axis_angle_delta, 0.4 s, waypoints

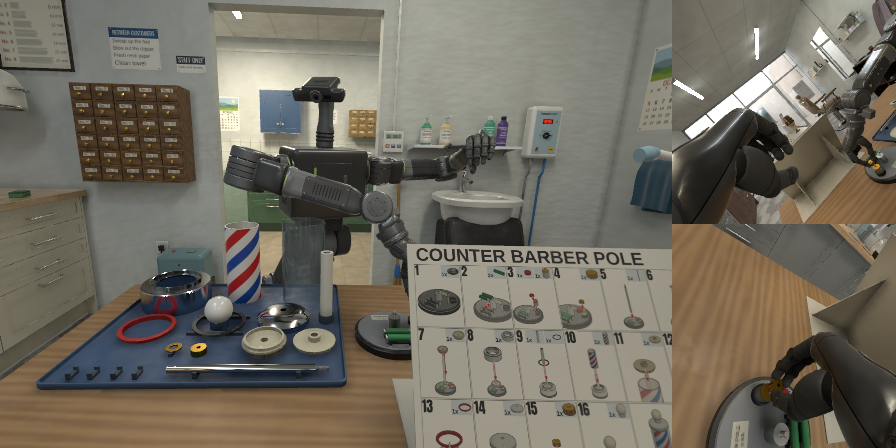R 591 -31 84, 0 -1 -100, 76 65 0, 9, tips 15 33 124, 25 57 126, 7 56 125, -10 43 56, -22 42 51. L 443 269 365, 48 -51 -71, -39 60 -69, 16, tips 15 -31 124, 21 -62 125, 4 -62 126, -12 -62 122, -28 -65 109. Base. Camera 1103 -506 397, -87 45 -22, 46 89 2

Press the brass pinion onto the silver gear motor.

right position: -0.1 -0.2 0.1; gripper: 0.0; thumb: 0.2 1.2 -0.4; index: -0.2 -0.9 -0.3; middle: 0.0 -0.4 -0.2; ring: 0.0 0.0 0.0; little: 0.1 -0.1 0.1
left position: 0.0 0.0 0.0; rotation: 0.78 0.43 0.46 0.1; gripper: 1.6; thumb: 0.0 0.0 0.0; index: 0.0 0.0 0.0; middle: 0.0 0.0 0.0; ring: 0.0 0.0 0.0; little: 0.0 0.0 0.0
base: 0.0 0.0 0.0
